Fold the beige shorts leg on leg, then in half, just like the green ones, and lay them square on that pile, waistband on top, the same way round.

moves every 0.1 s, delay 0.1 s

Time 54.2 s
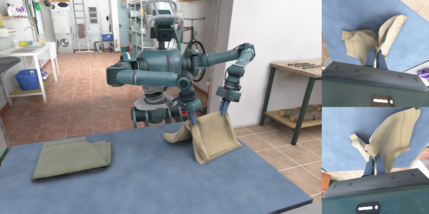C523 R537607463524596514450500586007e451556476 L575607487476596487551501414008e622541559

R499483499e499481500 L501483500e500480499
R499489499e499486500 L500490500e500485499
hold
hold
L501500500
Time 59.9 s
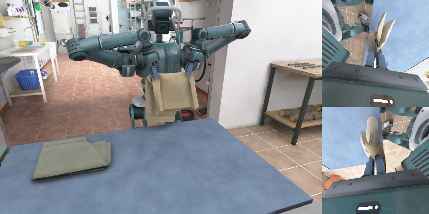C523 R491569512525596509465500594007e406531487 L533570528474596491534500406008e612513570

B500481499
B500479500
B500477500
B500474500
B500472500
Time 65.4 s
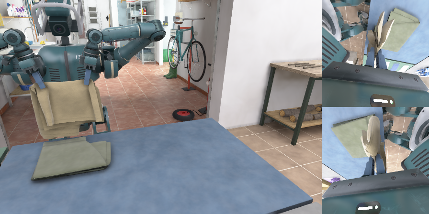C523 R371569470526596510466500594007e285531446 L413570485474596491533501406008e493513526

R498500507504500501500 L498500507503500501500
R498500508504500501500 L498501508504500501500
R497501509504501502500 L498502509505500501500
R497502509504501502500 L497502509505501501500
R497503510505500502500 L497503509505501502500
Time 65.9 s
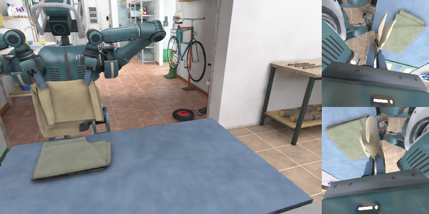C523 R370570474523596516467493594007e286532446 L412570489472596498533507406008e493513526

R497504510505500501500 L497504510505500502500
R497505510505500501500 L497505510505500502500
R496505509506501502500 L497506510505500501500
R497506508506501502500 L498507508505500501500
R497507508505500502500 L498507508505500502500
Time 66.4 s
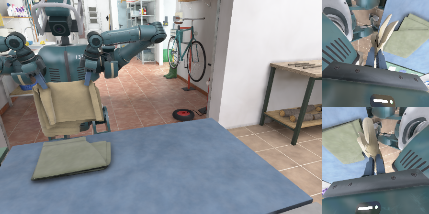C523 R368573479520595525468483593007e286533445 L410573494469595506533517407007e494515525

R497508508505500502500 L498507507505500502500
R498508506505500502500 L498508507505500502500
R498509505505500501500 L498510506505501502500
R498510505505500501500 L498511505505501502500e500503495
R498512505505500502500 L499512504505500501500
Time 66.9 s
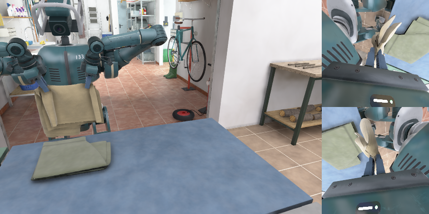C523 R367577483518593533468473591007e286537444 L409578498465592515531527409007e495518522

R498514504505500502500 L499513504505500501500
R499515504504500501500 L499515504505500501500
R499515503504500501500 L499516504504500501500
R498516503504500501500e499506500 L499516503503500501500
R499516503503500501500e499506499 L499516503503500501500
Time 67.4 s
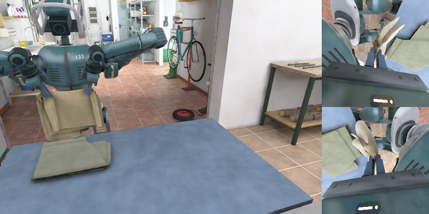C523 R366586485515590542469464588007e285542443 L408587500463590523531535412007e495522518

R499516502503500501500 L499516503504500501500
R499516502503500501500 L500515502503500501500
R499515501503500501500 L500515501502500501500
R499513501502500501500 L500513501502500501500
R500512500502500501500 L500512500502500501500
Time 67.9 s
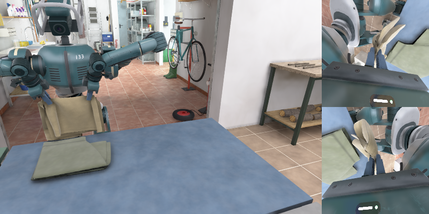C523 R366594486513588546470459586007e285546442 L408595501461588527530540413007e495526515

R500510500 L500510500502500501500
R500505500 L500506500
hold
R500500500
hold
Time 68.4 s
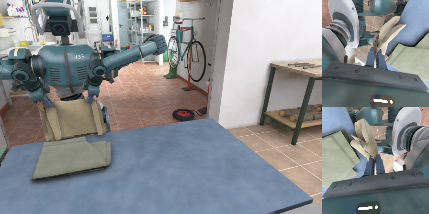C523 R366598486513587547470458586007e286549442 L408598501460587529530542414007e496528512

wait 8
R499502500501500501500 L500502500
R499504500 L500504501
R499505501 L499505501
R499505501 L499505500
R499506500 L499506500
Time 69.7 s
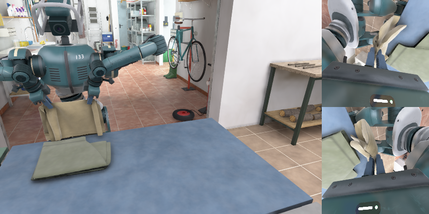C523 R365599486512587548470457585007e286550441 L407600501460587529530542414007e495529511

R499506500 L500506500
R499505500 L500505501
R499504500 L500504500e497498498
R500503498 L500503499
R501503496 L501502496
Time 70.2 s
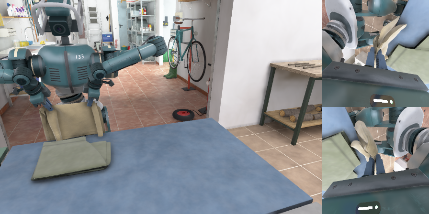C523 R365602486512587548470457585007e286551442 L407603501460587529530542414007e495529510

R502502493 L503502493
R503501490 L504502490
R504501487 L504501487501500499500
R506501484e503499498 L505501485
R506501482e505499498 L507501482
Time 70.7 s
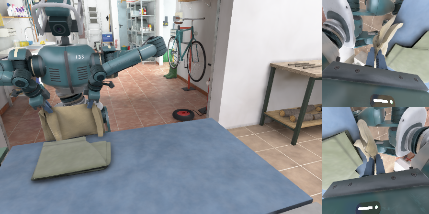C523 R366603482512587548470457585007e286552441 L409604497461587529530542415007e495530509

R507501481e503498498 L507501481
R507502480 L507502481e500505497
R507502480 L507502481e500503496
R506503481 L507502481e499501495
R506504483 L506504482e499505495
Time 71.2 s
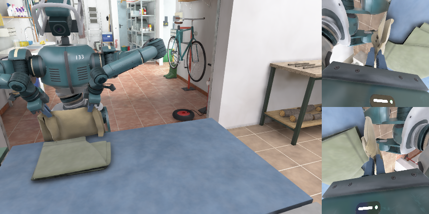C523 R370604472512587548470457585007e289551440 L412604487461587530530543415007e494532508

R506504482 L506505482e499505495
R506506481 L506506482e498505494
R506507481 L507506481e498505494
R507507481 L507507481e496503493
R507508481 L507508481
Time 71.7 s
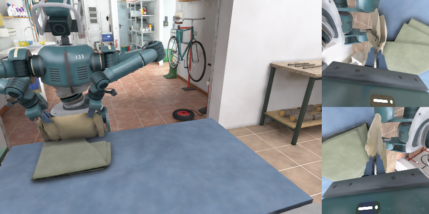C523 R374607462512587548470457585007e292553438 L416607477461587530530543415007e493535504

R506509480 L507508481
R506509480 L507509481
R507509481 L506509480
R507509481 L507509481
R506508481 L507508482
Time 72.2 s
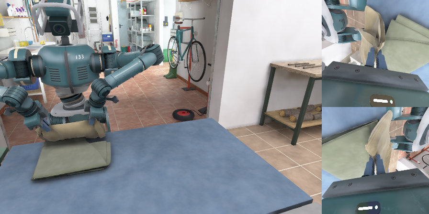C523 R378612451512587548470457585007e298556436 L420612465461587530530543415007e490540499

R506509482 L506509482
R506509482 L506509482
R506509482 L506509483
R506509483499501500500 L506509483499500500500
R506510484 L506510483
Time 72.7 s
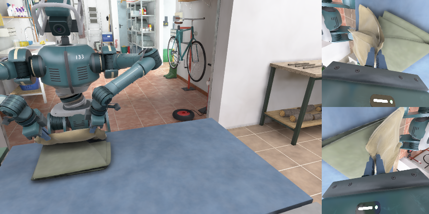C523 R381617441513587548470457585007e303559434 L423617456461587530530543415007e488544495

R505510484 L506510483
R505510484 L505510484
R505510484 L505509485
R505509485 L505509486
R505509486 L506509486e492504492
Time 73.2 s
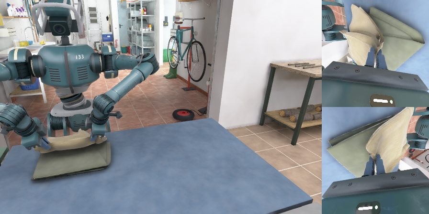C523 R384622433513587548471457585007e308561433 L426622448461587529530542414007e485548491

R505509487 L505509486
R504509487 L505509486
R504508487 L504508488
R504507488 L504508488
R504507489 L504507489
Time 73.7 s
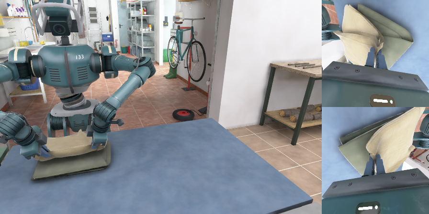C523 R387627426513587548471457585007e313564433 L429627441461587529530542414007e481551487

R504508489 L504507490
R504507490 L504507490
R503506490 L503507490
R503506491 L503506491
R503506492 L503506492
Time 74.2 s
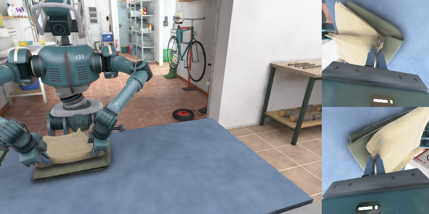C523 R389630421513587548471457586007e319567432 L431631435461587529530542414007e477555484

R502506492500500501500 L503505492
R502505493 L503505493
R502505494 L502505494
R502505494 L502504495
L501503496
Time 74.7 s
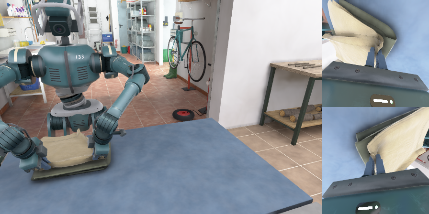C523 R390633417512587548471457585007e323568432 L432634432461587530530542414008e474558482

R500503497499500500500
hold
L501501499
hold
R501502497 L502501498
R502502496 L503501496
R503501495498500500500 L503500495
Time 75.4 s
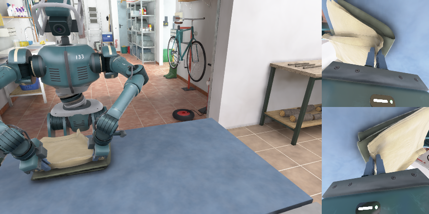C523 R391633416512586549471456585007e325569433 L433634431461587530530542415008e473559482

R503501494 L503500495
R503501495498500499500 L503500496
R502501496 L503500497
R501501497 L502500498
R501501498499500500500
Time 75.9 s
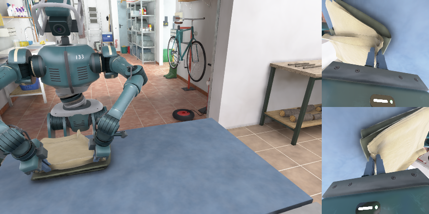C523 R392633414513587547470458586007e327568433 L434633429461587529530542415007e472560481

L501500499
hold
hold
R500500500
R500500500500500500500
hold
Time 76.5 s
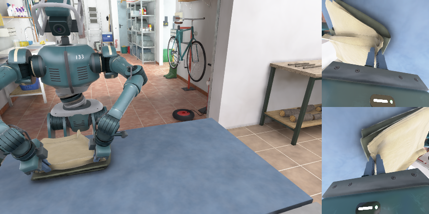C523 R392633414513587547470458586007e327568433 L434633429461587529530542414007e472560481

hold
R500501499499500500519 L500500499500500501519
R500502498
hold
L500500500500501500500
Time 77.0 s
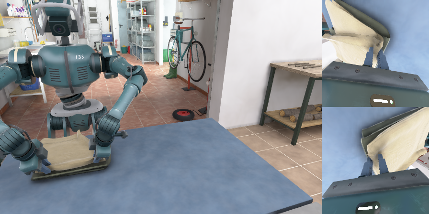C523 R392633414513587547470458586023e327568433 L434633428460587529530542415018e472560481

R500499500 L500499500
R501498499 L500498499
R501498498 L500498499
R501498499 L500497499
R501497499 L500497498
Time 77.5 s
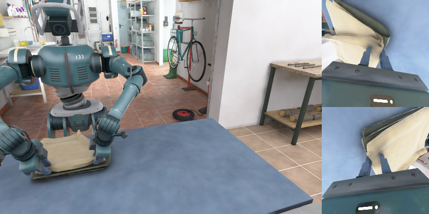C523 R392633413513587547470458586026e327568433 L434633428460587530529542414026e472560481

R501496498 L501497497
R502496495 L502496496499500500500
R503496493499500500500 L502495493
R503494491 L503494491499500500500
R503493489498500499500 L503494490498500499500
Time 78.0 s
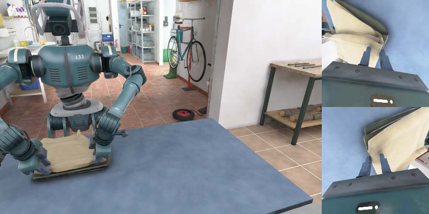C523 R393630411513588546470459586026e330567433 L435630425460587529529542414026e470559480

R504492490497500499500 L504492490497500499500
R503491491497500499500 L504491491497500499500
R502489495497500499500 L502489495497500499500
R500487498496500499500 L500487498496500499500
R500483500494500498500 L499483501495500498500
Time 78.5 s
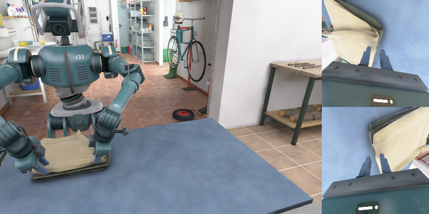C523 R395625407514590542469464588026e330564432 L437625421462589524530537412026e471556480

R500480502493500497500 L499480502493500498500
R499478503493500497500 L499479503492500498500
R499478503493500497500 L499479503493500498500
R499480503493500497500 L499480504493500497500
R498482504494500498500 L499482505494500498500
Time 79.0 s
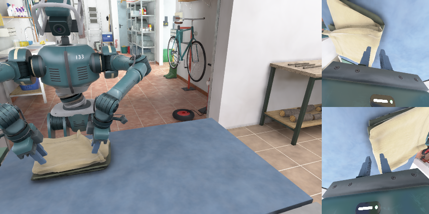C523 R394615408518593531468476592026e321558432 L436616423465593514531525408026e477547485

R497483507495500498500 L498483508494500498500
R497484511495500498500 L496484510494500498500e510481513
R495485514495500498500 L495486514495500498500
R494486516495500498500 L495487517496500499500
R493487518495500498500 L495488519496500499500
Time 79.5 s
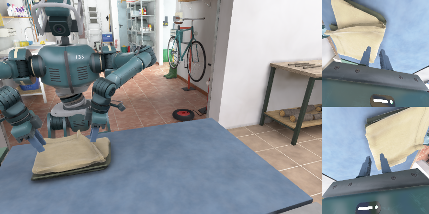C523 R392607413522595521467487594026e312552432 L435607427470595503532513406026e483538492

R493488519496500499500 L494488520496500499500
R493489519496500499500 L493489520496500499500
R492490519497500499500e485491505 L494490520496500499500
R492491519497500499500e486491505 L494491519497500498500
R493492519497500499500e487493505 L494492518497500499500
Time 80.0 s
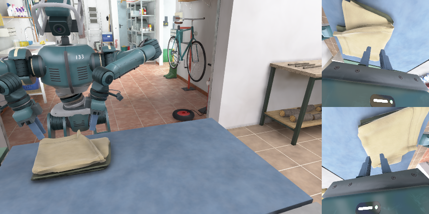C523 R388601423524596512467496594026e302548435 L431601438472596495532505405026e489532500

R494493517498500499500 L495494517498500499500
R495495514498500499500 L496495515498500499500
R497497508 L498497508
L499499503
hold
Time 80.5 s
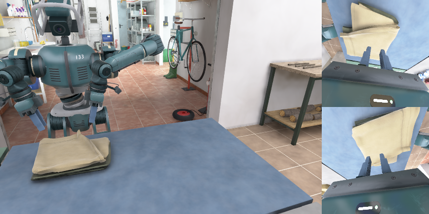C523 R385597431526596508467501595026e297545437 L429597446474596491532500405026e491528506

hold
R497499499 L494502504500500499487
R494498499 L487504507501500498500
R492497498501500499500 L482505509501500498500e490492492
R491496498 L480506511501500498500e488491491
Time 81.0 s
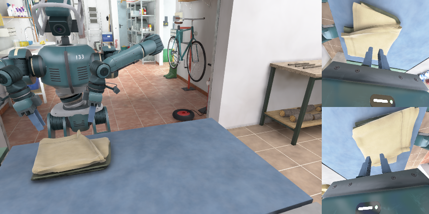C523 R384597430526596508467501595026e296545437 L426598447475596491532500405013e490527505

R490496498 L479507512501500497500
R490496498 L478508513501500497500
R489497497501500499500 L477509513501500497500
R489497498 L476510514502500497500
R489497498501500499500 L476511515502500496500
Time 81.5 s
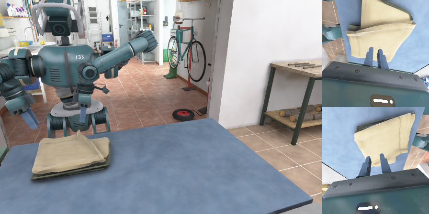C523 R378595429528596510467500595026e289546440 L413603454481598494533500405013e480522497

R489496498 L477512515501500496500
R489496498500500499500 L479512514501500497500
R489496498500500498500 L480513514501500497500
R490496498 L482514515501500497500e476495487
R490496499501500499500 L484515514501500496500
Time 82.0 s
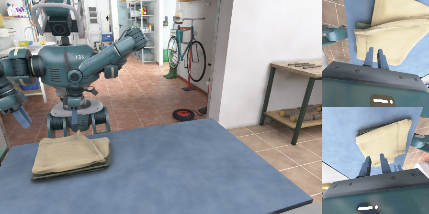C523 R373593428530595510467500594026e284547443 L402609461487599496533500406013e471520490

R490496500501500499500 L486515514502500496500
R491497500501500498500 L487517514502500496500
R492497500 L488518514501500496500
R492497500501500498500 L488519514501500496500
R492497500501500498500 L489519513502500497500
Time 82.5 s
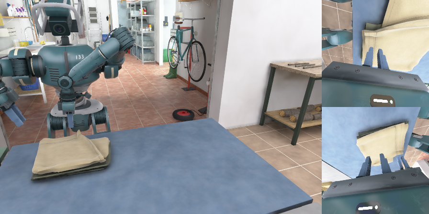C523 R368591428532594512467500594026e279547446 L395618469495600498533500406013e458520483

R492498500500500498500 L491518511502500497500
R494498500500500499500 L494517507
R495498501 L496515505500500499500
R496498500 L498513503
R497499500 L500511501
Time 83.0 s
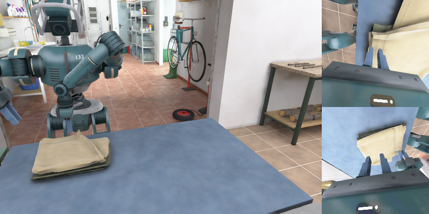C523 R364590428535593512467500594026e275548449 L390628474499600500533500406013e447525478

R497499500 L501510500
L501509501
R498499500 L501508501
L501507501
L501505500e496500499
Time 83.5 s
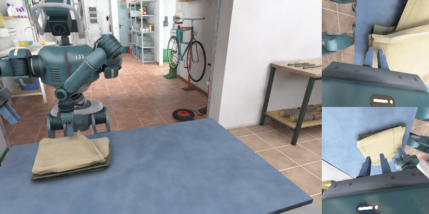C523 R363589428535593513467500594026e275548449 L391633474499600500533500406013e446527476

R499500500 L502504500
hold
hold
hold
L502500501
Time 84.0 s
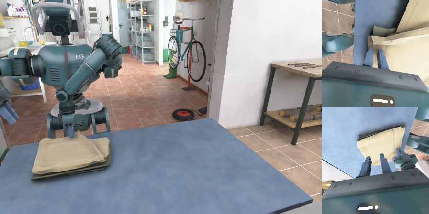C523 R362589428535593512467500594026e274548449 L391634474499600500533500406013e446527476

L505500501
L507500501500500499500
L508500502
L509500502
L509500502
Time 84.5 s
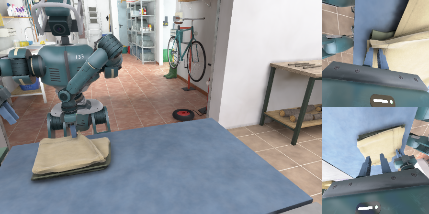C523 R362589428535593513467500594026e274548449 L394634475500600500533500405013e447527477

L509500502
L509501502
L509502502
L508503503
L506503502
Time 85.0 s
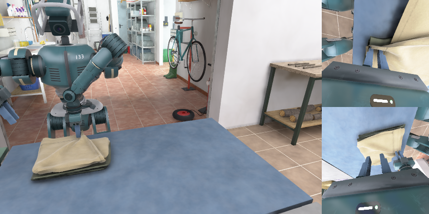C523 R362589428535593513467500594026e274548449 L399635476500600500533500405013e451526478

L505503501
hold
hold
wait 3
L500501501
L500502501
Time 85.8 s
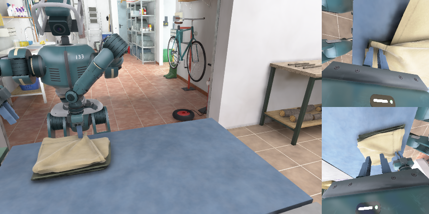C523 R362589428535593513467500594026e274548449 L401636477500600500533500405013e452526478

L501503500
L501503500
hold
hold
L500503500
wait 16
L500502501501500500500
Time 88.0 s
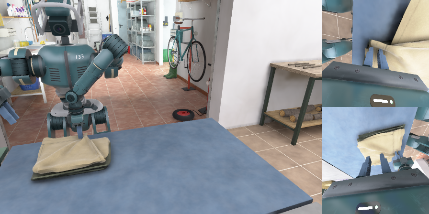C523 R362589428535593512467500594026e274548449 L401636477500600500533500405013e452527478

L499502501
L498502500
hold
L497501501
R500500500
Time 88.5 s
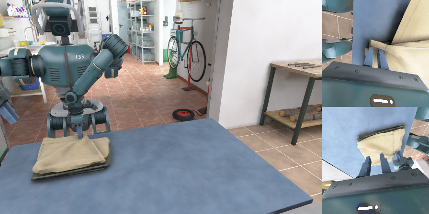C523 R362589428535593512467500594026e274548449 L400636477501600500533500406014e452527478

L496501500
L496501500
L495501500
L495500500
hold
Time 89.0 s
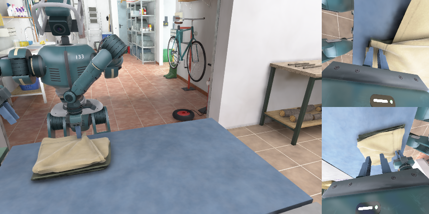C523 R362589428535593512467500594026e274548449 L399636477501600500533500406013e451527477

L497500501
L498498501
L499496500
L500493500
L500491500
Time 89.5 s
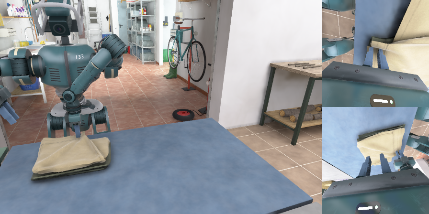C523 R362589428535593513467500594026e274548449 L398635477500600501533500405013e450527477

L500489500
L501489499
L502489499
L502488499
L503487499
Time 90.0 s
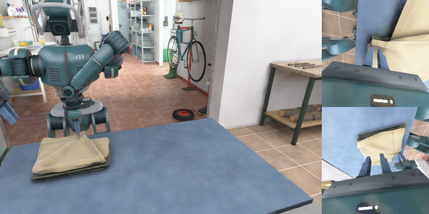C523 R362589428535593513467500594026e274548449 L398629477500600501533501406013e453523480

L504487500
L504488499
L504489499
L504490499
L503491499
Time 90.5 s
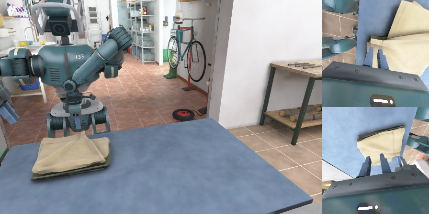C523 R362589428535593513467500594026e274548449 L400622476500600501533501406013e457520483

L502495499
hold
hold
hold
L501503501
L502505502
